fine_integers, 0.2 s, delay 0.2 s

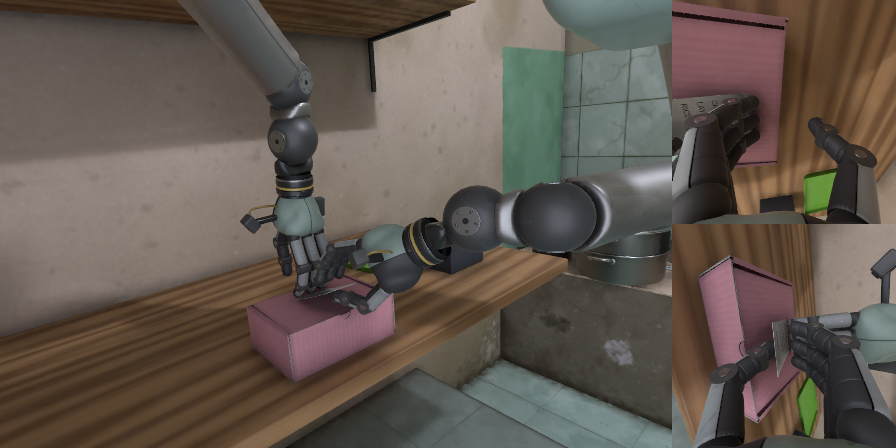R 415 8 110, 88 11 -47, 48 -14 87, 14, tips 0 -16 145, 23 15 146, 0 16 147, -23 15 146. L 525 -16 96, 15 -4 -99, 96 -23 16, 56, tips 0 38 145, 23 -36 146, 0 -36 146, -23 -36 147. Base. Camera 31 426 332, 65 -73 -22, -76 -65 -9
41469,790,10988,16689,15439,11155,1424,0,-1629,14473,2303,1496,14634,0,1566,14692,-2303,1501,14624,52493,-1637,9604,23621,18726,1440,5643,0,3790,14519,2303,-3622,14643,0,-3623,14648,-2303,-3618,14657,0,0,0

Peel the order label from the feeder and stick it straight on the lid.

41270,850,10982,16693,15446,11145,1507,0,-1729,14473,2303,1569,14615,0,1618,14694,-2303,1561,14601,52406,-1507,8897,23593,18679,1606,6106,0,3779,14527,2303,-3995,14755,0,-4126,14781,-2303,-3951,14757,-1,-1,-3
